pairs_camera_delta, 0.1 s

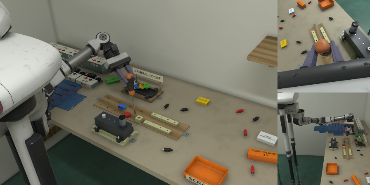R -40 -58 1393, 56 79 -24, -77 39 -50, 33. Camera 892, -6 -84 -55

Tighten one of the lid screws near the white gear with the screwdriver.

position x=+0 y=+4 z=+3 rotation rx=+0.0 ry=+0.0 rz=+0.1 grip=-2
